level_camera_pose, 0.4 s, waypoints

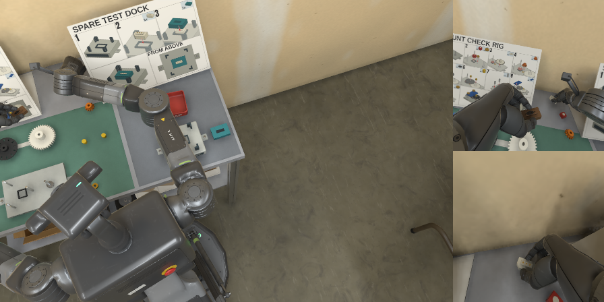R -588 1269 756, -47 88 12, 26 0 97, 8, tips 15 30 124, 16 63 125, 6 44 66, -10 41 58, -21 40 53. L -657 1126 531, 51 71 49, 69 1 -72, 9, tips 14 -31 124, 15 -64 125, 6 -45 63, -10 -43 56, -22 -42 51. Base. Camera 1304, 0 94 34, 100 0 0
R353817439453588512526500597008t500500500i500500500m500500500r500500500l500500500 L336782383551571549569501428009t500500500i500500500m500500500r500500500l500500500 B500500500

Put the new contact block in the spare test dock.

R353816439453588512526500597000t502519493i503481493m500500497r500501498l500501498 L336782383551571549569501428000t502481494i503518494l501501500
